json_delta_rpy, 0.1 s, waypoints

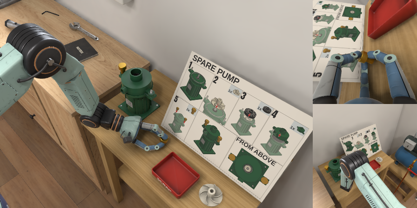R 578 -46 806, 67 -67 -31, -22 22 -95, 17, tips 0 -18 146, 14 7 145, -14 7 145. Camera 274 -511 1625, 34 56 -75, 84 -54 -2

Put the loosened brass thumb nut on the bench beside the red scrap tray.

{"arm": {"position": {"x": 0.0, "y": -0.1, "z": -2.3}, "rotation": {"roll": 0.1, "pitch": 0.2, "yaw": 0.0}, "grip": 0.03, "thumb": {"thumb_x": 0.0, "thumb_y": 1.4, "thumb_z": -1.0}, "index": {"index_x": -1.0, "index_y": -1.0, "index_z": -1.0}, "middle": {"middle_x": 1.5, "middle_y": -1.0, "middle_z": -1.0}}}
